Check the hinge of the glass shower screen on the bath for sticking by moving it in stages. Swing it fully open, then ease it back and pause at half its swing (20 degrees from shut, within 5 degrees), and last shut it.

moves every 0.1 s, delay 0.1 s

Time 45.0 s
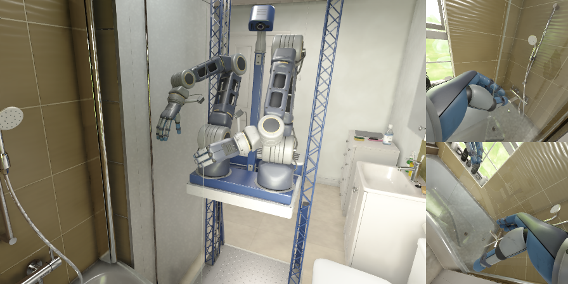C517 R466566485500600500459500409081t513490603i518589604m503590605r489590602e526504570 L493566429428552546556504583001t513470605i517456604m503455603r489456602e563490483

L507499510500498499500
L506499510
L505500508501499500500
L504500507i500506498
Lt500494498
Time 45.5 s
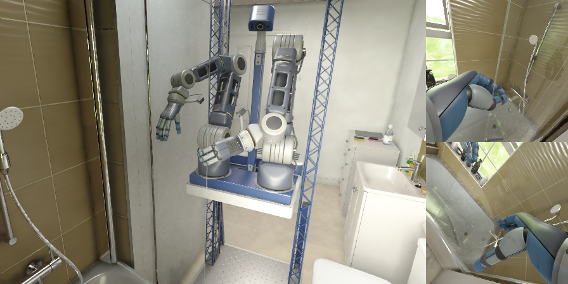C517 R466566485500600500459500409081t513490603i518589604m503590605r489590602e526504570 L496566433427552544553503585001t513467604i517453605m503452605r489453603e565489489

L502500505r501505498
Li499510496
L501500504t500497499i499506498m500503499r501504499
L501500500t500499500i500502500m500501500r500501500
L503500496t500502500i501499500m500499500r500499500
L508500493t500503500i501496500m500496500r500496500
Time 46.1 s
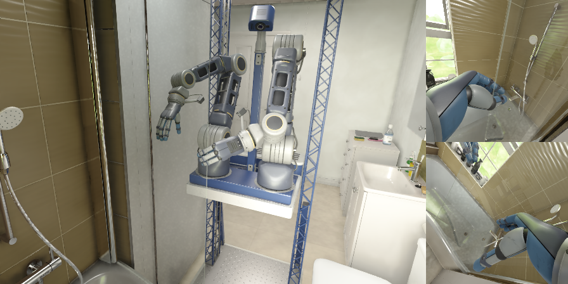C517 R466566485500600500459500409081t513490603i518589604m503590605r489590602e526504570 L496566433427552545554503584003t513466604i518451606m503451605r489451603e565489489

L516499489t500507500i500493500m500493500r500490500
L525496483t500521500i500484500m500486500r500482499
L531493478t500531500i500474500m500475500r500477499
L533491477t500533499i500468498m500468500r500476500
L531490480t500523499r500481500
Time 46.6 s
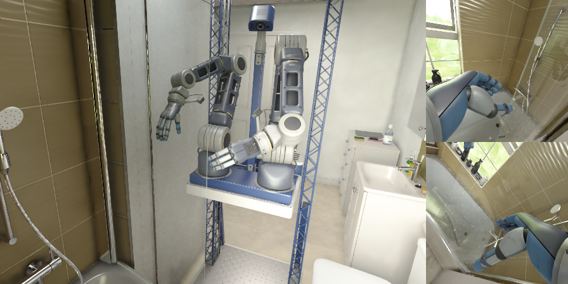C517 R466566485500600500459500409081t513490603i518589604m503590605r489590602e526504570 L506565426427552544553502585038t513486605i518434606m503435606r489433603e566489485

L523491485t500514498m500487499r500488499
L515493490t500506499r500491499
Lr500495499
L502499500
hold
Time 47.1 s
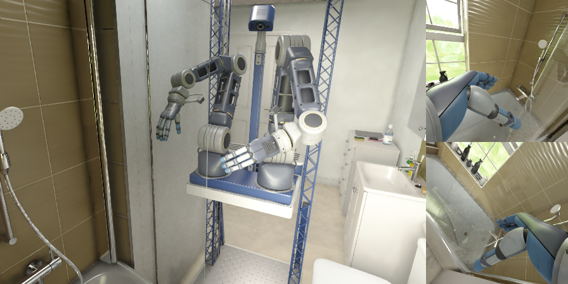C517 R466566485500600500459500409081t513490603i518589604m503590605r489590602e526504570 L517561418427552545554502584081t513511603i518411604m503411605r489410602e567490482

hold
hold
hold
hold
hold
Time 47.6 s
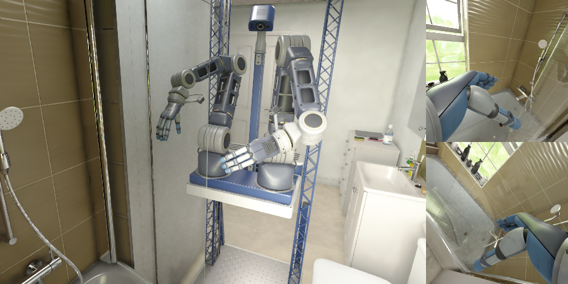C517 R466566485500600500459500409081t513490603i518589604m503590605r489590602e526504570 L517561418427552545553502584081t513510603i518411604m503411605r489410602e567490482

hold
hold
hold
hold
hold
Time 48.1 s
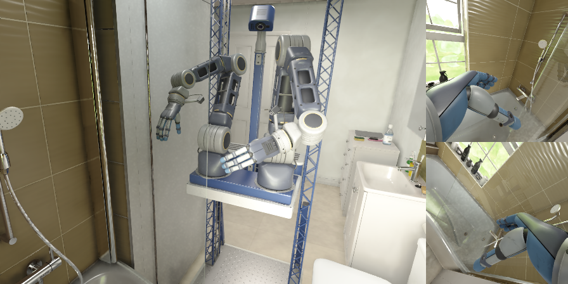C517 R466566485500600500459500409081t513490603i518589604m503590605r489590602e526504570 L517561418427552545553502584081t513510603i518411604m503411605r489410602e567490482

done
